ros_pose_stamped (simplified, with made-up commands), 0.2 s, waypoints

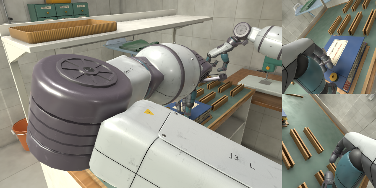R 928 -432 125, 0 0 -100, 75 66 0, 14, tips 24 34 133, 26 82 135, 9 54 93. L 736 -5 100, 1 0 -100, -89 46 -1, 40, tips 22 -28 153, 34 -88 155, 9 -88 155. Base. Camera 236 527 519, 76 -49 -43, -55 -83 -2
right_pose: {position: {x: 0.9284, y: -0.4323, z: 0.1252}, orientation: {x: 0.410, y: 0.912, z: 0.001, w: 0.002}}
right_gripper: {position: 0.0135}
right_thumb: {thumb_x: 0.0243, thumb_y: 0.0342, thumb_z: 0.1330}
right_index: {index_x: 0.0257, index_y: 0.0820, index_z: 0.1353}
right_middle: {middle_x: 0.0085, middle_y: 0.0543, middle_z: 0.0928}
left_pose: {position: {x: 0.7365, y: -0.0051, z: 0.1002}, orientation: {x: -0.519, y: 0.855, z: -0.002, w: 0.002}}
left_gripper: {position: 0.0396}
left_thumb: {thumb_x: 0.0217, thumb_y: -0.0281, thumb_z: 0.1527}
left_index: {index_x: 0.0337, index_y: -0.0881, index_z: 0.1545}
left_middle: {middle_x: 0.0092, middle_y: -0.0880, middle_z: 0.1546}
base: {forward: 0.0000, left: 0.0000, turn_left: 0.000}

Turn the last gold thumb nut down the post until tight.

right_pose: {position: {x: 0.9282, y: -0.4320, z: 0.1254}, orientation: {x: 0.409, y: 0.912, z: 0.002, w: 0.005}}
right_gripper: {position: 0.0130}
right_thumb: {thumb_x: 0.0246, thumb_y: 0.0344, thumb_z: 0.1333}
right_index: {index_x: 0.0256, index_y: 0.0819, index_z: 0.1353}
right_middle: {middle_x: 0.0093, middle_y: 0.0543, middle_z: 0.0930}
left_pose: {position: {x: 0.7451, y: 0.0459, z: 0.1159}, orientation: {x: -0.437, y: 0.899, z: -0.001, w: 0.004}}
left_gripper: {position: 0.0397}
left_thumb: {thumb_x: 0.0216, thumb_y: -0.0283, thumb_z: 0.1527}
left_index: {index_x: 0.0336, index_y: -0.0877, index_z: 0.1543}
left_middle: {middle_x: 0.0092, middle_y: -0.0874, middle_z: 0.1542}
base: {forward: 0.0000, left: -0.0004, turn_left: 0.000}
